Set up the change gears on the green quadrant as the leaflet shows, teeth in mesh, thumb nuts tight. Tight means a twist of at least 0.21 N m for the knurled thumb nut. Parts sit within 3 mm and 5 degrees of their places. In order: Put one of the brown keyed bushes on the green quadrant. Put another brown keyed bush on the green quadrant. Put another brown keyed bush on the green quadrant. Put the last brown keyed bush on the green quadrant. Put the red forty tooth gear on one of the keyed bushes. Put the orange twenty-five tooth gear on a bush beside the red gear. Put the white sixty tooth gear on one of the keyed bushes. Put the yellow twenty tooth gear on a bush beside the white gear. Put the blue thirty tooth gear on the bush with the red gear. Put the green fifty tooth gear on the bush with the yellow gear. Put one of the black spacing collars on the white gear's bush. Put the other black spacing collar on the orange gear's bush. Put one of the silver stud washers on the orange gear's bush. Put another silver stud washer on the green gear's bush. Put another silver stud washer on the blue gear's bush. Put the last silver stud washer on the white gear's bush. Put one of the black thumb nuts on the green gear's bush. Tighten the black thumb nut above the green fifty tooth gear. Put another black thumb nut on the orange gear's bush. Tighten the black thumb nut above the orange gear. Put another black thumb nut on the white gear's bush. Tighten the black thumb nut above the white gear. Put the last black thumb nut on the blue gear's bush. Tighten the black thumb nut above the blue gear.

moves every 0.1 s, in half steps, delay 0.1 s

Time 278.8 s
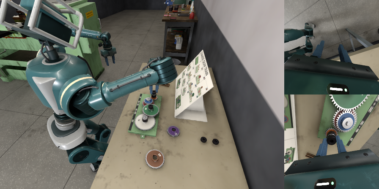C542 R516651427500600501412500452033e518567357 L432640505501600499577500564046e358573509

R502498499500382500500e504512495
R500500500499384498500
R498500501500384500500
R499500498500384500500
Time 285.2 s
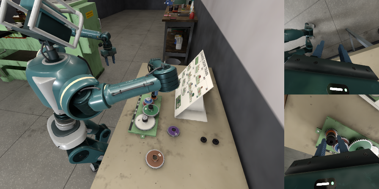C542 R516651426500600501565501424035e520574354 L432640505501600499577500564046e358573509

R500500500502384499500
R498500501502384499500
R500500500500384500500
R500500500500384500500
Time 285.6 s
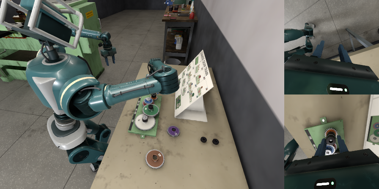C542 R516651426500600501600500501035e520576354 L432640505501600499577500564046e358573509

R500500500502384499500e502506495
R499500498502384499500
R500500500500384500500
R500500500500384500500
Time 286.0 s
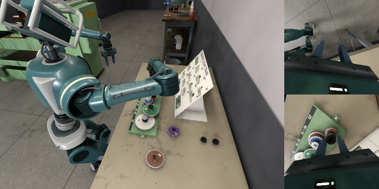C542 R516651426499600501562500578035e521578353 L432640505501600499577500564046e358573509

R500500500500384500500e501506502
R500500500500382500500
R500500500502384499500
R500500500502384499500e500502500
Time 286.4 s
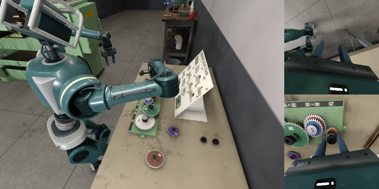C542 R516651426499600501479499598035e521580353 L432640505501600499577500564046e358573509

R500500500500384500500
R501500502500384500500
R500502500500384500500
R502502499500400500464
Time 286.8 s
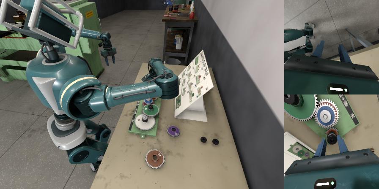C542 R516651426499600500411499546035e521582353 L432640505501600499577500564046e358573509

R500500500500478500500e500498500
R500500500500564500500
R506500499499604498500
R506500499499612498500e498490501
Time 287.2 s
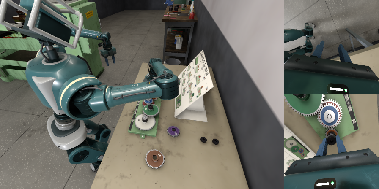C542 R515651427499600500424499565028e521581353 L432640505501600499577500564046e358573509

R505500497499612498500
R505500497497614499500
R505500497498614501500e498488501
R506500499499612498500
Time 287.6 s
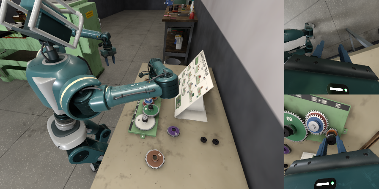C542 R515651427498600501497499600028e521579353 L432640505501600499577500564046e358573509

R506500499497612499500
R506500499497614499500
R506500499497614499500
R506500499499612498500e498488501
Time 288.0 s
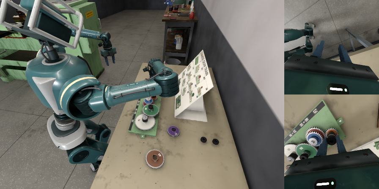C542 R515651427499600501572500569028e521578353 L432640505501600499577500564046e358573509

R506500499500612500500
R506500499498612501500
R506500499498612501500e497488504
R506500499497614499500
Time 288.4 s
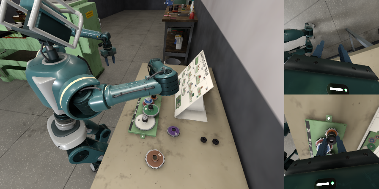C542 R515651427499600502600501494028e520576354 L432640505501600499577500564046e358573509

R506500499499614498500
R506500499500614500500
R506500499500612500500e496484502
R506498499500606500500
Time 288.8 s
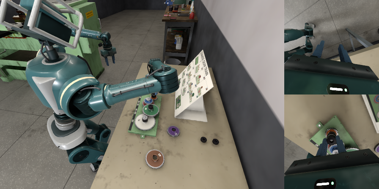C542 R515651427500600502563502422029e520574354 L432640505501600499577500564046e358573509

R505500497497568499500
R504500495497526499500
hold
R504500498500506500500
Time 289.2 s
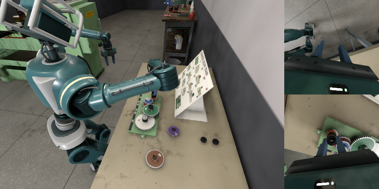C542 R516651427500600501538501408028e520573355 L432640505501600499577500564046e358573509

hold
R503500496500508500500
R503500496500524500500
R503500496500542500500
R504500498500550500500
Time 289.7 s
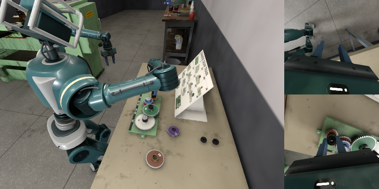C542 R516651427500600502529501404028e519573355 L432640505501600499577500564046e358573509

R505500497500550500500
R503500496498550501500
R501500497498548501500
R501500497500530500500
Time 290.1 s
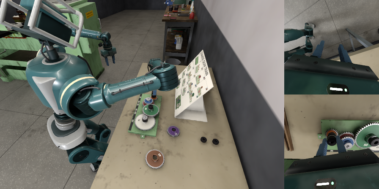C542 R516651427500600501494501400029e519572355 L432640505501600499577500564046e358573509

hold
hold
R502500499500502500522
hold
